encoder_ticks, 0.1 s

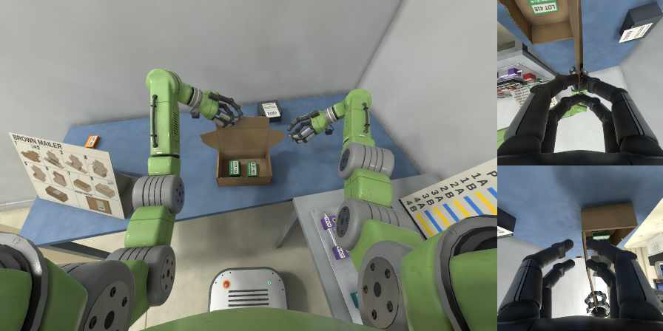R joints 20 45 27 17 90 -124 -147, 660 -212 175, 7 74 -67, -99 10 1, 18, tips 18 -17 147, 18 17 147, -18 17 147, -18 -17 146. L joints 2 19 54 45 95 -125 -126, 634 23 301, 16 -76 -63, 97 1 23, 0, tips 18 5 145, 18 -7 145, -18 -4 146, -18 6 146. Torso joints 736. Base. Head -2 56. Camera 104 -4 771, 56 -2 -83, -3 -100 0
2271,2565,2351,2239,3074,638,379,18,18,-17,147,18,17,147,-18,17,147,-18,-17,146,2072,2261,2667,2557,3129,631,611,0,18,5,145,18,-7,145,-18,-4,146,-18,6,146,736,0,0,2048,2027,2686

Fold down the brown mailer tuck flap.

2270,2573,2342,2237,3071,641,376,18,18,-17,147,18,17,147,-18,17,147,-18,-17,147,2074,2163,2673,2670,3089,690,518,0,18,-20,129,18,27,121,-18,31,120,-18,-29,121,736,0,0,2048,2026,2685
